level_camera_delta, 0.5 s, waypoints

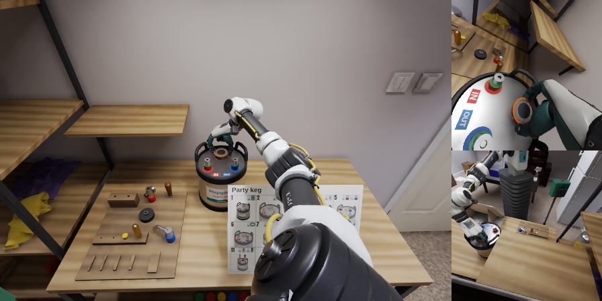R -19 555 700, 1 100 -1, -93 1 36, 56, tips 14 10 125, 24 80 125, 7 82 126, -10 41 61, -22 40 55. Base. Head -56 38. Camera 772, 0 62 79, 100 0 0

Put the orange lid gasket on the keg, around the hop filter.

R501506500500500500485t500505500i500498500m500498500r500500500l500499500 B500500500
